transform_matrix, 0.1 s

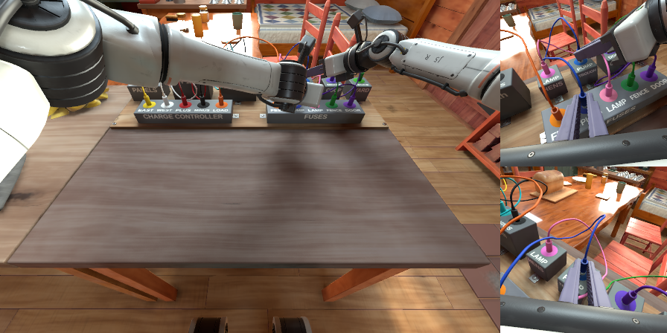R 810 -192 97, 74 42 -52, 50 -87 1, 13. L 685 -137 77, 79 -28 -55, -34 -94 0, 13. Base. Head 0 49. Camera 148 0 379, 66 0 -75, 0 -100 0
right matrix: 0.445 0.497 0.745 0.810 0.265 -0.868 0.421 -0.192 0.856 0.010 -0.518 0.097; gripper: 0.013
left matrix: 0.513 -0.339 0.789 0.685 -0.184 -0.941 -0.284 -0.137 0.838 0.001 -0.545 0.077; gripper: 0.013
base: 0.000 0.000 0.000
head: 0.002 0.850

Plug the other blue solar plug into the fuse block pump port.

right matrix: 0.462 0.501 0.732 0.809 0.271 -0.865 0.422 -0.192 0.845 0.003 -0.536 0.084; gripper: 0.000
left matrix: 0.532 -0.339 0.776 0.684 -0.192 -0.941 -0.279 -0.136 0.825 -0.001 -0.566 0.066; gripper: 0.000
